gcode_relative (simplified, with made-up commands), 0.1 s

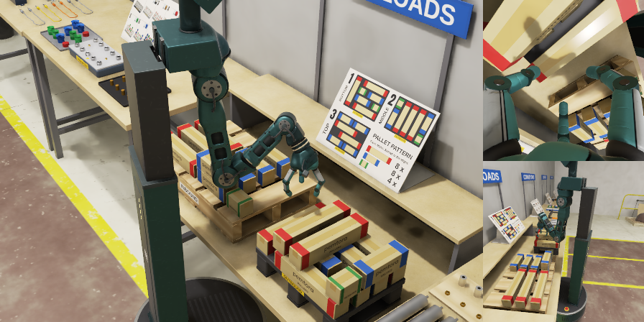R 360 -105 263, 0 -2 -100, -63 78 -1, 84, tips 0 -51 152, 43 25 153, -43 25 152. Base. Camera -377 -1626 1520, 27 78 -56, 94 -33 -1

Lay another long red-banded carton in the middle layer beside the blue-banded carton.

G91 G1 X-1.9 Y24.2 Z-1.7 A0.3 B0.0 C2.4 S83.8
